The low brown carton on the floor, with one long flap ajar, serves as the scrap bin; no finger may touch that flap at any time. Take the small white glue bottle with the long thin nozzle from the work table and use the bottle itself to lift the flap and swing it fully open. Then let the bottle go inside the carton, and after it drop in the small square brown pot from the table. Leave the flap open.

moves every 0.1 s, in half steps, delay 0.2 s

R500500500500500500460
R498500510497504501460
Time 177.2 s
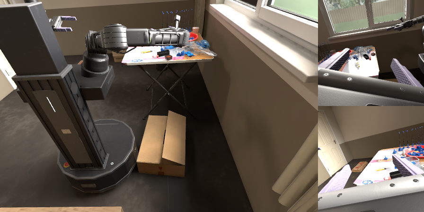C538 R498573532461507592592504539110e455551424 L341569587600507498495538408110e254530514

R495502524493508501460
R493502543488514501500
R494504561484520501460
R491508573479526502460
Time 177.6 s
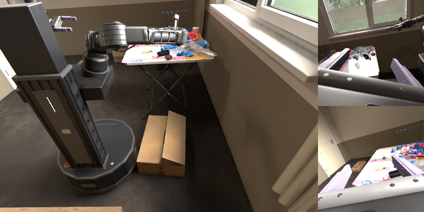C538 R497574537467511594594507533098e453547425 L341569587600507498495538408110e254530514

R490510579475528502463
R486508582475528502500e484434530
R486508584476528500500e487434538
R486510584475530497500e487430551
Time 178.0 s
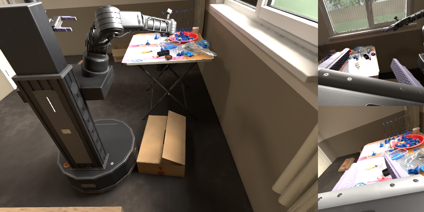C538 R495575552482525595598512515067e451537428 L341569587600507498495538408110e254530514

R483510585475530497500e488426565
R479512583475530497500 L498498499
R477516584476530495500
R477520579481528493500
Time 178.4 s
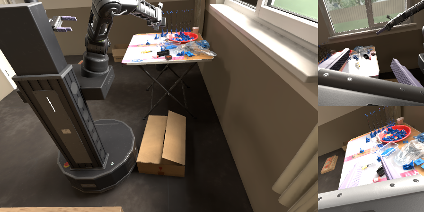C538 R491578573506546589599511488052e447517445 L341569587600507498495538408110e254530514

R476520571484528492500
R473524567485528493500
R468540569491530491500
R466554568496534489500
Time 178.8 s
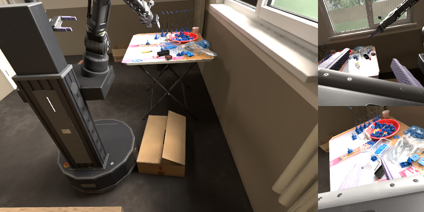C538 R486583590526557578594503467052e441503469 L341569587600507498495538408110e254530514

R465564557501536489500
R466572546506534487500
R468574536512534488500
R470574528517532488500e491538648
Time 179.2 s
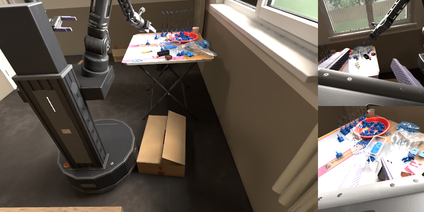C538 R479598603550554568582495443052e441502496 L341569587600508498495538407110e254530514

R471576520518530489500e486556645
R480578515518528490500
R503570523515522491500
R522560528510514493500
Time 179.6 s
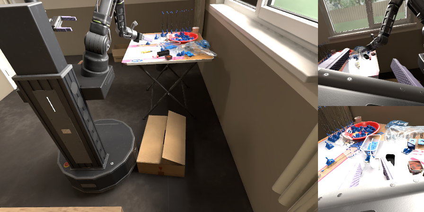C538 R473613608566543561568498427052e440510520 L341569587600508498495538408110e254530514

R529542524
R526522516
R515508507
hold
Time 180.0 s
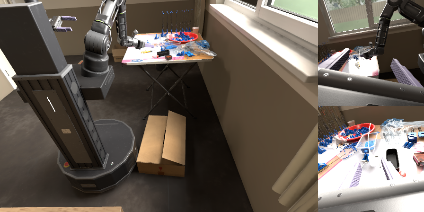C538 R477625614573537557561499421052e437523539 L341569587600508498495538407110e254530513

hold
hold
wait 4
R510504507
R521512516502500501500
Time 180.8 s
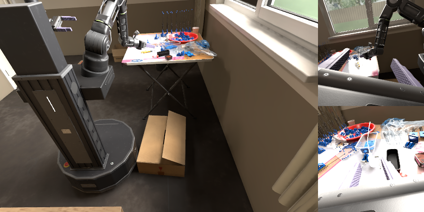C538 R478626614573537557562499421052e438524540 L341569587600507498495538408110e254530514

R529518522
R533520524
R533522524
R531522523
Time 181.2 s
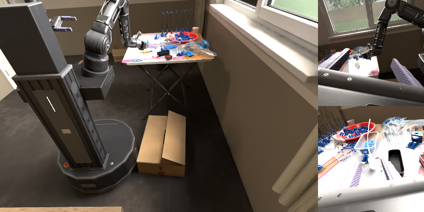C538 R484630619573537557561500421052e440529543 L341569587600507498495538407110e254530514

R528520520
R523518517
R519518515
R518518513
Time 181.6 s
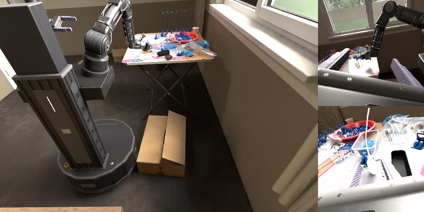C538 R491635624573537557561500421052e441535546 L341569587600507498495538408110e254530513

R516516512
R516512509
R507508503
hold
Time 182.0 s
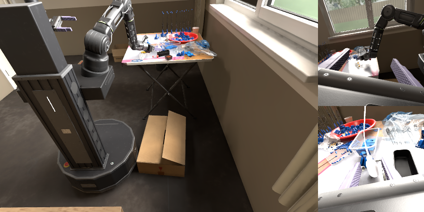C538 R495639628573537557562500421052e443539548 L341569587600507498495538408110e254530513

hold
R500498500500500500460
R500498500500500500460
R501498498500500500460
hold
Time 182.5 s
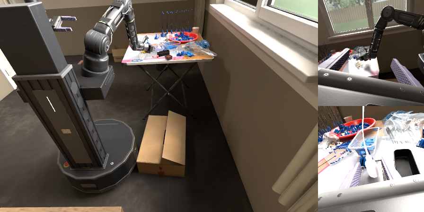C538 R495639628573537557562500421052e443539548 L341569587600507498495538408110e254530514

R501498498500500500460
R498498499500500500460
hold
hold
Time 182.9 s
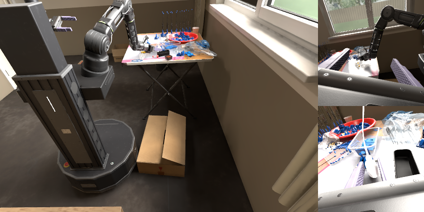C538 R495639628573537557562500421027e443539548 L341569587600507498495538408110e254530514

hold
hold
R498480495
R494458493
R491436491
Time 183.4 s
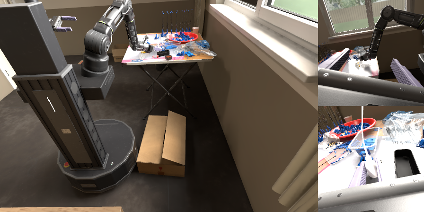C538 R495639628573537557562500421025e443538547 L341569587600507498495538407110e254530514

R491422485497500501500
R510424463489500504500
R531434442481502507500
R548450425474502508500
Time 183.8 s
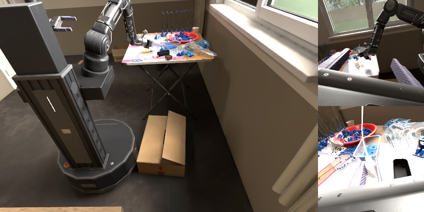C538 R493624625572539557562499422025e442525538 L341569587600507498495538407110e254530514

R556464418469500510500
R559476410469500510500
R556484407469502510500
R554494406470502508500
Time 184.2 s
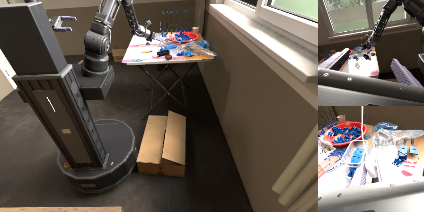C538 R504614608570554547562487423025e445512520 L341569587600507498495538408110e254530514

R551502403468500507500
R550510402468500507500
R548514401471500506500
R543520401472500504500
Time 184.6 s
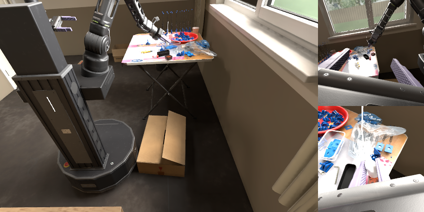C538 R515613587566568532563473427024e446508509 L341569587600507498495538408110e254530514

R542526400472500504500
R539530401472500504500
R534532401472500504500
R531536400474502504500
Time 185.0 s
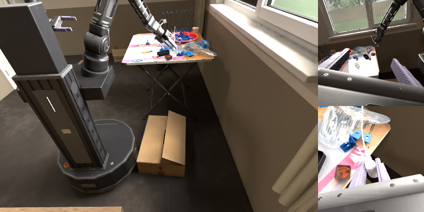C538 R525619565563576517565460435024e448507505 L341569587600507498495538408110e254530514

R528538401474502504500
R526540400475500502500
R524540401477500503500
R521542402479500503500
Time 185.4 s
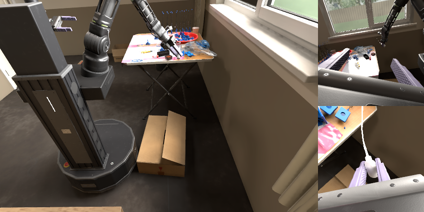C538 R532627543561579500565450444024e451509506 L341569587600507498495538408110e254530514

R518542403479500503500
R514542403479500503500
R513542400480502504500
R508542400480502504500
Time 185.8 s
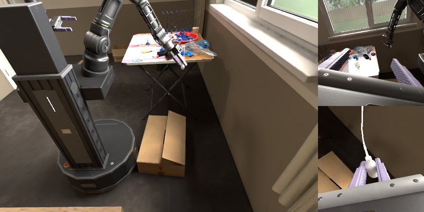C538 R537637522559580487567442453024e455513509 L341569587600507498495538407110e254530514

R506542401480500504500
R504542401483500503500
R502542400485502504500
R498540400484502506500
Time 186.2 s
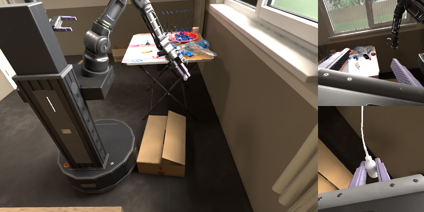C538 R539647500557578474569438462024e462520513 L341569587600507498495538407110e254530514

R495538401484500506500
R493536400484500506500
R490534398486500507500
R487532399487500505500
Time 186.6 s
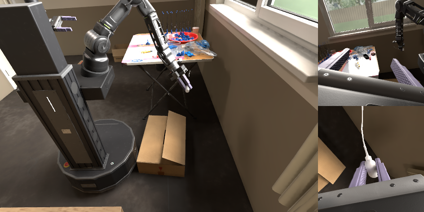C538 R539656477553577464571437469024e470528511 L341569587600508498495538408110e254530514

R484530400487500505500
R485526409489500506500
R486520421490500507500
R487512441494500504500
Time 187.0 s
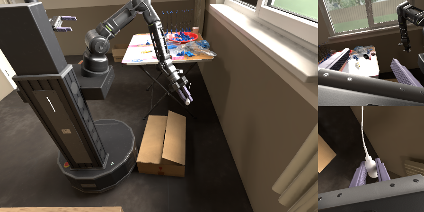C538 R536663458550575457574437475024e476534507 L341569587600507498495538408110e254530514

R490508460495500502500
R494504480
hold
R498498499
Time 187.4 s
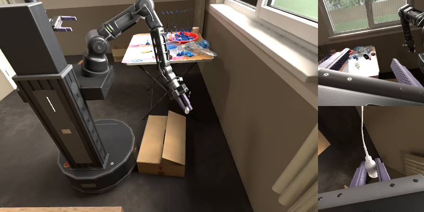C538 R534667443547574452576438479024e480539501 L341569587600507498495538408110e254530514

hold
hold
R500504500 L498504499
R500514500e500516504 L498514499e500514500
R500522500e498526504 L499524497e501526498
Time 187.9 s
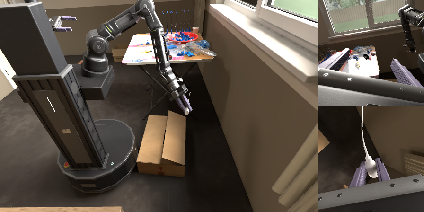C538 R534667443547574452576438479024e480539501 L341569587600507498495538408110e254530514

R498530499e497532501 L499530497e501534498
R499538497e500538500 L498538499e500540500
R499546497e503546499 L500546500e498546504
R500550500e504550500 L500550500e498546504
